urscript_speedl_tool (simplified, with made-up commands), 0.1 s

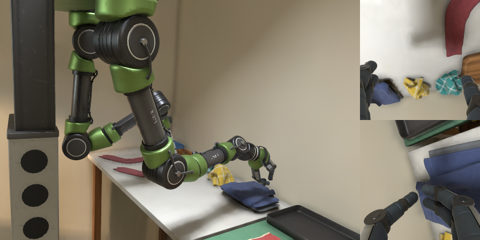R 381 467 1223, 48 82 31, -78 56 -28, 6, tips 0 -12 146, 12 11 146, -12 11 146. L -23 395 1362, 29 94 19, -24 -12 96, 126, tips 0 75 146, 12 -74 146, -12 -74 147. Base. Camera 1376, 1 20 98, 100 -6 0

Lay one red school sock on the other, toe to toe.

right: speedl(in_tool([0.049, 0.072, -0.092, -0.13, 0.01, 0.19]), a=5)
right: rq_move(244)
right: set_thumb([0.000, 0.000, 0.000])
right: set_index([0.000, 0.000, 0.000])
right: set_middle([0.000, 0.000, 0.000])
left: speedl(in_tool([0.000, 0.000, 0.000, 0.00, 0.00, 0.00]), a=5)
left: rq_move(1)
left: set_thumb([0.000, 0.000, 0.000])
left: set_index([0.000, 0.000, 0.000])
left: set_middle([0.000, 0.000, 0.000])
set_base([0.000, 0.000, 0.00])
